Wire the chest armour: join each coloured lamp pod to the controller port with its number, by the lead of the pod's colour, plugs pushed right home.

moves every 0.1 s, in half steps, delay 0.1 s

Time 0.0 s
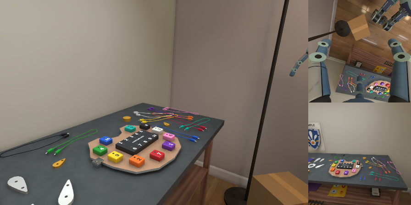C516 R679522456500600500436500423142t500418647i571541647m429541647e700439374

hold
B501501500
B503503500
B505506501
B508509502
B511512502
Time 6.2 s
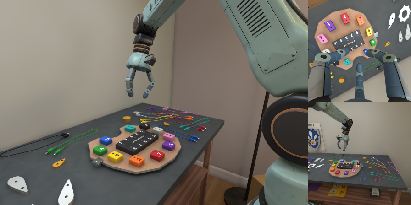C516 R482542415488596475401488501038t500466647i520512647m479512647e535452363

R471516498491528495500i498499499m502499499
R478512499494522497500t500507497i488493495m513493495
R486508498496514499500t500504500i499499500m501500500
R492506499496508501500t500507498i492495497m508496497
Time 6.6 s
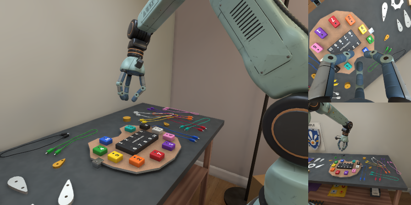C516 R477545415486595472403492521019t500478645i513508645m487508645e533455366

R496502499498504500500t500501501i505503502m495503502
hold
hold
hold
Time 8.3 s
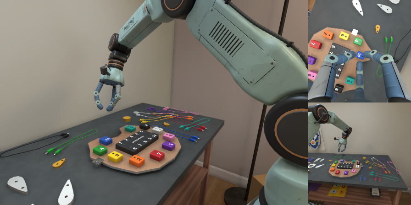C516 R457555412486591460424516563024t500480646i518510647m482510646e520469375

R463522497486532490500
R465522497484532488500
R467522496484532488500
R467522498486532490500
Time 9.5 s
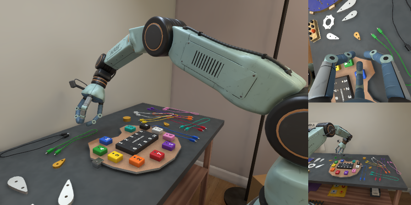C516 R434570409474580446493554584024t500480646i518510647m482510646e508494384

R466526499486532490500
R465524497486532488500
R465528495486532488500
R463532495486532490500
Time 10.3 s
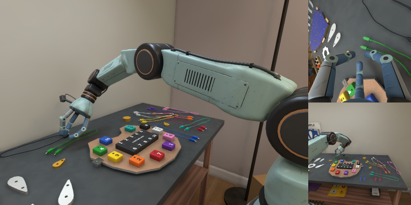C516 R418583407463575445538566565024t500480646i518510647m482510646e503509385

R484528488495510497500
R491522491
R495514495
hold
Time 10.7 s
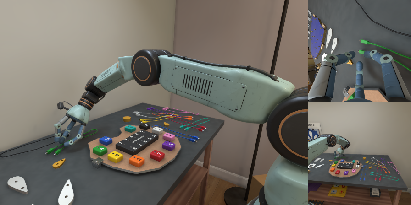C516 R415589405461574446544567560024t500480646i518510647m482510646e501513384

hold
hold
hold
R494498497509492495500
R489498491519484489500
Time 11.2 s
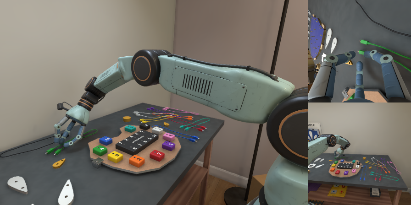C516 R415589405462575446544566561024t500480646i518510647m482510646e501513384

R484510486522480487500
R486522486522480487500
R490528489513488492500
R495526495506494497500
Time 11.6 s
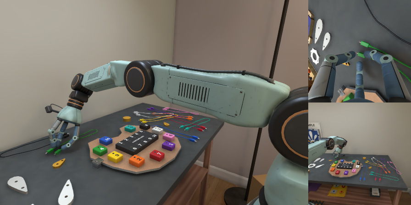C516 R413593402476586454539551576024t500480646i518510647m482510646e495523379

R498518498
R500510498500500500500
hold
hold
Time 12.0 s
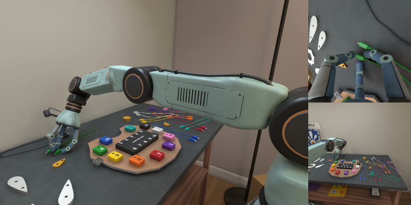C516 R412595402477586455539551577024t500480646i517510646m483510646e495525379

hold
R500504500
R500506500m499501501
R500508498
R500506498i501502501m499502501
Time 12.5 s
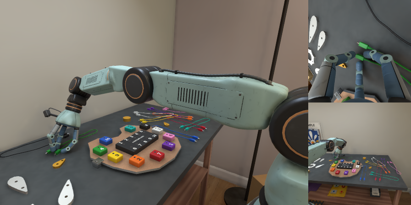C516 R412595402477586455538551577023t500480646i517509646m483509646e495525379

Rm499503501
Ri501503501
hold
Rm499504501
Rt500505500i497500501m503500501
R500508498i496499501
R500510498t500505500m504499500
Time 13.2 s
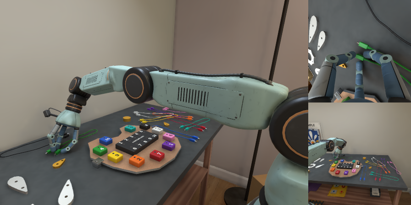C516 R412595402477586455539551577018t500483646i515508646m485508646e495525379

R500512498t500505500i496499500m504499500
R500512498t500505500i496499500m504499500
R500512498t500502500i500502501m500502501
R500514498t500505497i493498497m506499497
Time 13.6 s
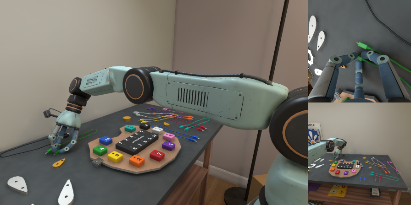C516 R412595402477586455538551577011t500487647i513505646m487505646e495525379

hold
R500512498
R500502498
R500488498
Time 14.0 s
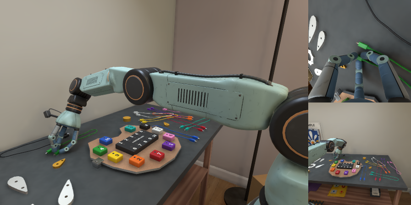C516 R412596402477586454538551577010t500487646i512505646m488505645e495526379

R500466498
R500448500i492498496m507498497
R500450500i491497495m509497496
R500464500t500503499i490496495m510497496
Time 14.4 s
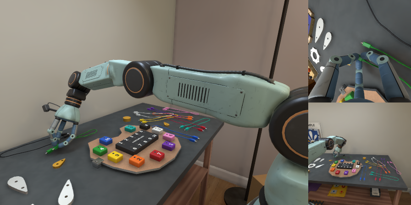C516 R412588402477586455539551577008t500490645i511505645m488505645e495521379

R500482500t500504498i490496495m511497495
Rt500505498i489496494m513496494
Ri488496494m514496493
Rt500505497i487495493m515496492
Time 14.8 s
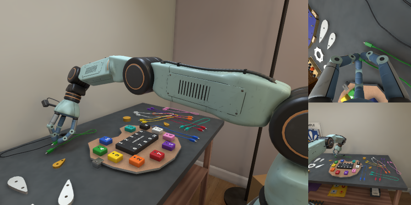C516 R412584402477586455539551577006t500491644i511504645m488504645e496518379

R500504500t500505497i485495492m516495491
R500520500t500506497i484494491m517495490
R500536500i483494490m518495489
R500542498t500506497i482494490m519494489
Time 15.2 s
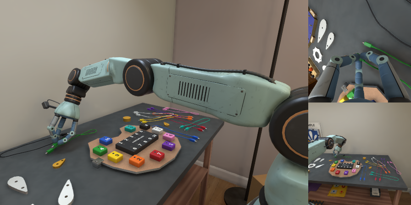C516 R412587402477586455539551577004t500492644i510504645m488504645e495519379

R500538498t500506496i481494488m520494488
R500526500t500507496i480493488m521494487
R500514502i479493487m522494486
Rt500508496i478493486m524493485
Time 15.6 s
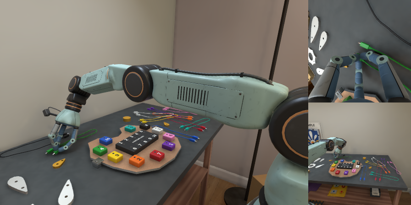C516 R412594402477586455539551577004t500493643i510504644m489504645e495524379

R500502500t500508495i477492485m524493484
Rt500509495i476492484m526492483
Ri475492483m527492482
Rt500507496i481492488m520492487
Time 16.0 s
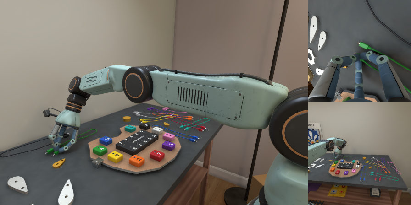C516 R412595402477586455539551577003t500494643i510504644m489504644e495525379

Rt500502499i493498497m508498497
Rt500499500i501501500m499501500
Rt500497500i503502500m498502500
Rt500496500i503502500m497502500
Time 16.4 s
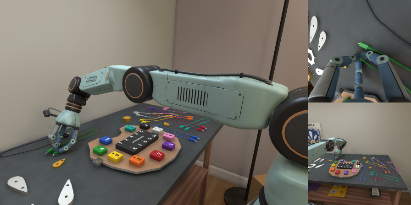C516 R412595402477586455539551577007t500492644i512504645m487504645e495525379

hold
Rt500497500m499501500
Rt500495502i501502501m500502501
Rt500494502i502503501m499502501
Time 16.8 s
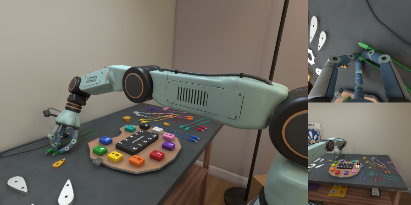C516 R412595402477586455539551577013t500488644i514506645m485506645e495524379

Rt500495502i502503501m499502501
R500498500t500497501m499502501
R500492502t500498501
R503486506
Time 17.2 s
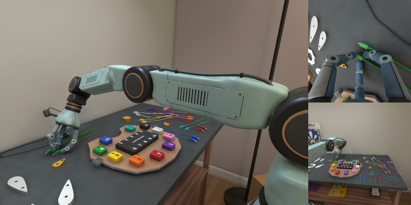C516 R412594402477586455539551577020t500482646i516509646m484509646e495524379

R506476511
R508466513
R508468513
R505476509
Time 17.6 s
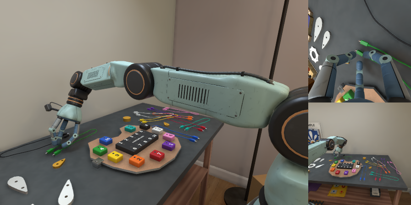C516 R414588404477586455539551577020t500482647i516509646m484509647e496522380

R503486506
hold
hold
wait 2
R497506494491510505500
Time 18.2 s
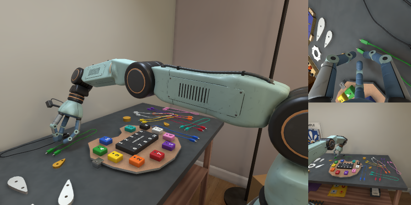C516 R414586405477586455539551577020t500482647i516509646m484509647e496521381

R494512489481518511500
R496522488478522513500
R494534489478520513500
R495536491487514508500
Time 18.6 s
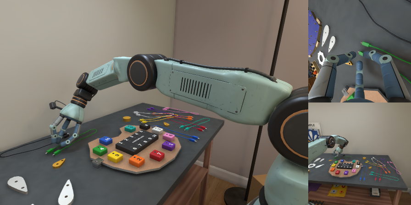C516 R413589403467579449543561566020t500482647i516509646m484509647e498516382

R497530494
R497516496
R498508498
R500504500
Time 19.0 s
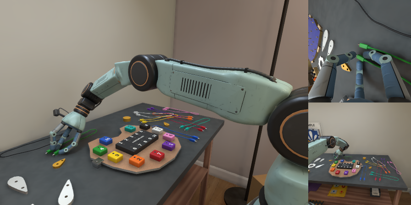C516 R412595402461575446545567560021t500482647i516509646m484509647e499517383

hold
hold
R500502500t500505500i497499500m504499500
R500506500
R500508500t500505500i497499501m504498500
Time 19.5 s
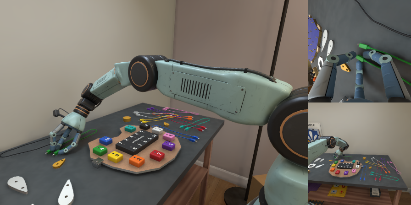C516 R412595402461575446545566560016t500484647i515508646m486507646e499517383

R500510500t500505500i497499501m504499500
R500510500t500503498i496500498m505499498
R498510498t500511493i485494491m516494490
R498510498t500518488i476490483m525489482
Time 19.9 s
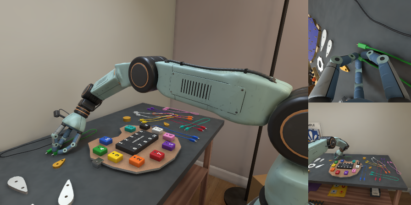C516 R412596402461575447545566560009t500489646i513504646m488504646e499518383

R500504498t500522485i471487478m530487476
R500494500500500500500t500525483i468485473m534485471
R500480500t500524482i468486472m535485469
R500458500t500522484
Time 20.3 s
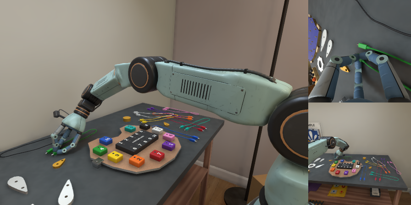C516 R412595402461574446544567560002t500494643i510502643m489502644e499517383

R500444500m536485468
R500450500t500520485
R500466500
R500482500
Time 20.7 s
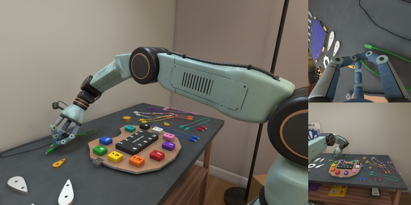C516 R412585402460575446544567560001t500495642i509502643m489501644e500510382

hold
Ri469486473m537486467
hold
R502498500
R512492496507498495500
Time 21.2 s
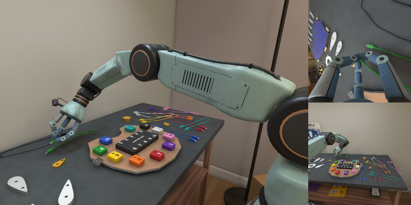C516 R412584402461575446544567560001t500495642i509503643m489501644e500510382

R524486495515498490500
R531482492522498485500t500520486m538487466
R535480493530498482500
R533480491532498480500
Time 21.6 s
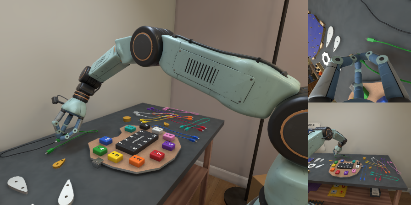C516 R418581401468584456548555568001t500495642i509503643m489502644e501499378

R533480491532498480500t499519486
R531482492531498478500t499519486
R531484492531498478500t499519486
R529486492530498480500
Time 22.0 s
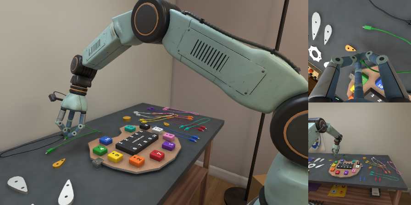C516 R425577400482595476554530579001t500495642i509503643m489502644e503485370

R529486492532498480500t499519487m538487465
R527486492532498480500t499519487
R527488492530498480500t499519487m539487465
R529490494530498480500t499519487i468487473
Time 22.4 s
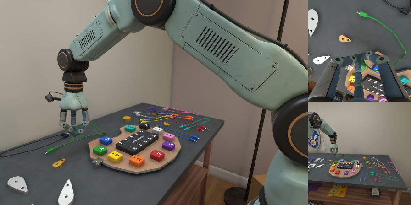C516 R432574399496600499555503584001t500495643i509503643m489502644e504476362

R529490492531498478500t499518487m539487464
R531490492531498478500t499518487
R531492492532498480500t499518487m539488464
R533492491532498480500t499518488
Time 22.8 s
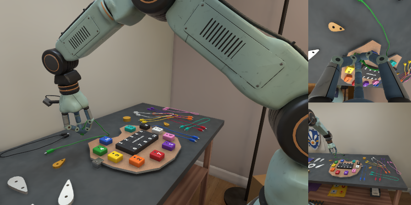C516 R439572398511597521552477582001t500495643i509503643m489502644e504472355

R535496491532498480500t499517488
R537504491532498480500t499517488
R535512491530498480500t499517488
R524524495524498483500t499517488
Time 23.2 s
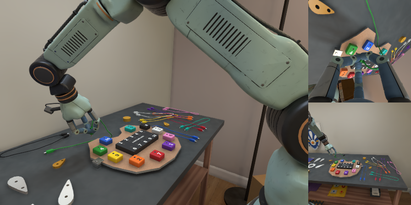C516 R447572397523587543545451575001t500495643i509503643m489502644e503470349

R512536498516498488500t499517488m539488463
R504536499509500495500t499517489
R502526500504500497500t499517489m540488463
R502514498t499517489
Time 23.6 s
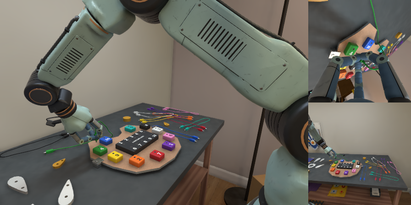C516 R450578396529580552540440569001t500494643i509503643m489502644e499474347

Rt499517489m539488464
R500500500t499516489m538489466
Rt499516489i469487474
Rt499515490
Rt499515490i469488475
Rt499515490m539489465
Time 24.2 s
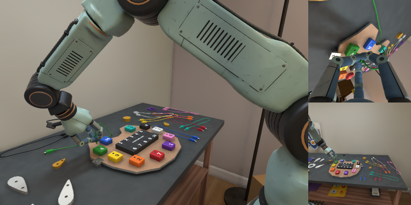C516 R450579396529580552540440569002t500494643i510503643m489502644e498475347

Rt499515490
R500502500500500502500t499515491
R502512502501500504500t499514491m538490466
R505522503501500506500t498514491
R505522505t498514491m538490467
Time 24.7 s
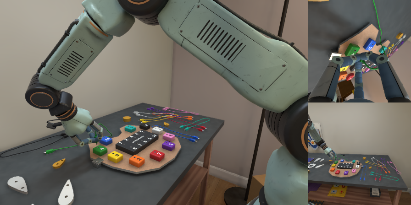C516 R450581396528581552541441569002t500494643i510503643m489502644e498475348

R506518503t498514491i470488476
R502514500500500502500t498513491
R499512496t498513491
R500514498t498512492i469488476
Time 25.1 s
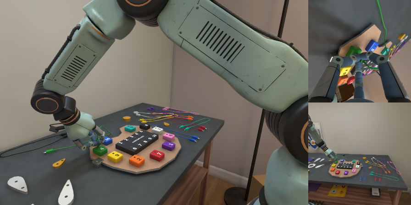C516 R451584397526581553542441569001t500495643i510503643m490503644e498476348

R500514500t498512492i468488474m538489466
R502512502t498513492i467488473m538487465
R503510504t498513492i466489473
Rt499513492m537485465
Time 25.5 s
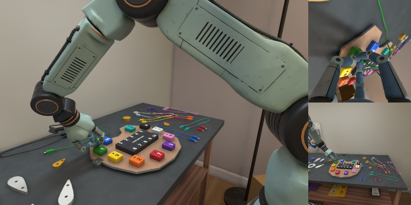C516 R451584397526581553542441569001t500495642i511502643m491505644e498476348

Rt499513492
Rt499512492i465490473m536485465
Rt499512492
Rt499512492i465491473
R502506500t499512492
R501504496t499512493
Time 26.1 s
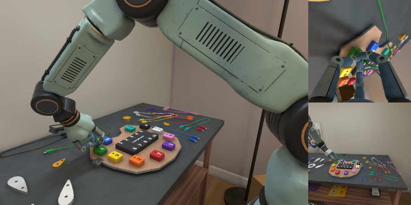C516 R450584397526581553542441569001t500495643i511502643m491505644e498476348

R503504495t499511493
R506504497t499511493i464492473
R507504505t499511493i465493475m535485466
R505504509t499510493
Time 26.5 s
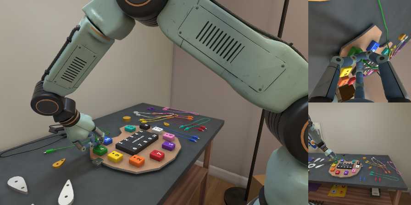C516 R451584397526581553542441569001t500495643i511502643m491505644e498476348

R499506506t499510494i465494475
R494508501t499511494i465493474
R498510500t499511493i464492473m536485465
R504510499t499511493
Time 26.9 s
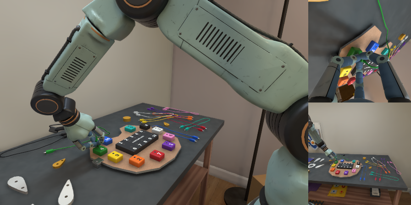C516 R450584397526581553542441569002t500495643i510503643m490505644e498476348

R504510501t499510494i465493474
Rt499509494i466493475m536485466
Rt499509494i466494475
Rt499509495
Rt499509495i465494475
Rt499509495i465493474
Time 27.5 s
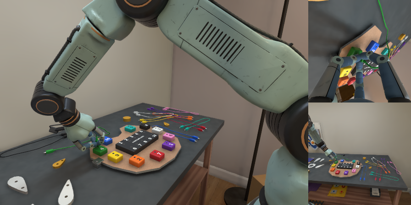C516 R451584397526581553542441569002t500495643i511503643m490505644e498476348

R502512502t499509495i465494475m536484466
R502516502t499508495
R502522500t499508495
R502524500t500518486i471486477m530483475
R502524502
R500518502i471485476m531484474
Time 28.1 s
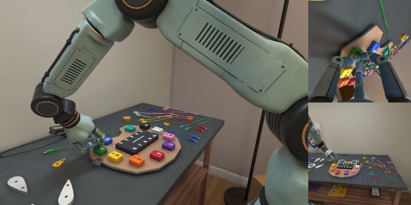C516 R451586397526581553542441569001t500496642i510504643m489504644e497477348

R500518502t500517487i470484475m533483472
Rt500518486i469484473m534483470
hold
Ri469483472m534482469
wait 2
R500508502t500510493i482490488m520490487
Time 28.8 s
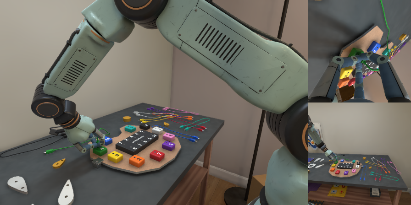C516 R451586397526581553542441569000t500498641i510504643m489504644e497477348

R500502502t500501500i499500500m501500500
R500502502t500498500i501501500m498501500
R500502500t500497499i503502500m498502500
R500498502t500498499i502501500
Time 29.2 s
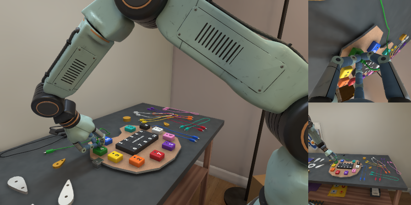C516 R451586397526581553542441569005t500495642i511506643m487505645e497477348

R500492500
R493470491
R485450480496500501500
R481436482487502508500i499499500
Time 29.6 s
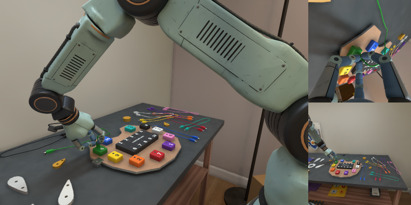C516 R450581395526581552542442569008t500494641i513506643m486506645e498475347

R477434493478504517500t500493503i501501502m499501501
R469448506472506520500t500491504i502502502m498502501
R458466516471506522500t500491504i503503502m498502501
R456482520469506522500t500494502m499502501
